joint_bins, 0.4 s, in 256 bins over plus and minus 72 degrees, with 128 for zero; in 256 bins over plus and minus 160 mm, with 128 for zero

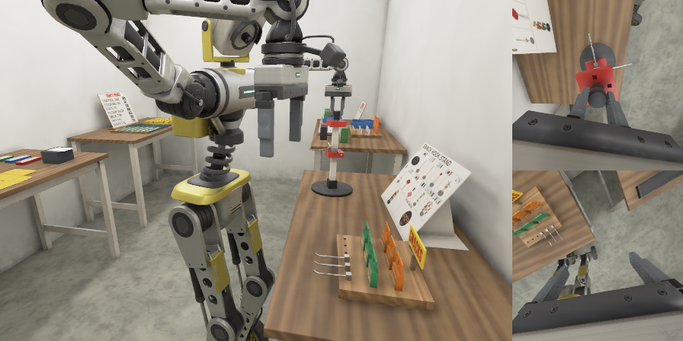R joints -11 123 24 115 124 -85 34, 348 -319 1165, 0 0 -100, 0 -100 0, 110. L joints 53 117 -57 90 106 -89 -109, 221 622 1096, 0 0 -100, -100 -5 0, 30. Torso joints 471. Base. Camera 541 -782 1277, -44 84 -31, 89 46 -1

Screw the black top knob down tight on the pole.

128 128 128 128 128 128 128 255 134 126 126 128 125 125 50 57 128 128 128 128
